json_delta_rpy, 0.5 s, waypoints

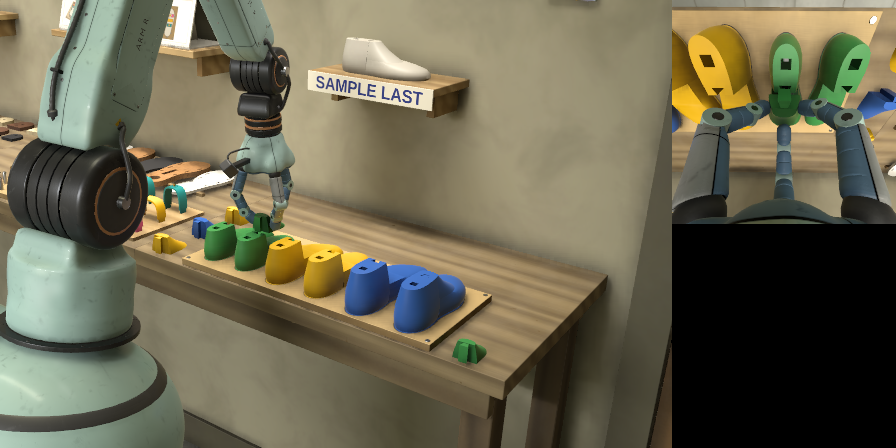R 383 58 86, 9 0 -100, 50 87 4, 30, tips 0 -26 146, 22 13 146, -15 9 143. Base. Camera -596 -747 552, 77 53 -35, 57 -82 3

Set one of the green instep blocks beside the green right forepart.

{"arm": {"position": {"x": 0.4, "y": 0.5, "z": -7.2}, "grip": 0.10, "thumb": {"thumb_x": 0.0, "thumb_y": 6.5, "thumb_z": -2.0}, "index": {"index_x": -5.6, "index_y": -7.3, "index_z": -3.0}, "middle": {"middle_x": 0.5, "middle_y": -0.2, "middle_z": -0.2}}, "base": {"forward": 0.2, "left": 0.0, "turn_left": 0.0}}
